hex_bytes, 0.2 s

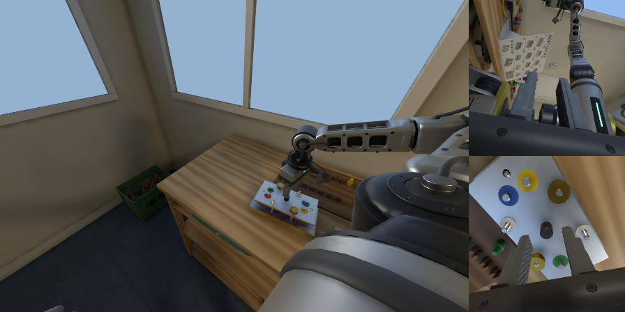R 195 421 370, 1 100 0, -77 0 -64, 38. L -251 320 40, 92 0 40, 0 -100 -1, 25. Base. Camera 1321, 0 59 81, 100 0 0

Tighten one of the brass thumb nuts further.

7A47C18048058002B7A83800800800800800800C66800800800
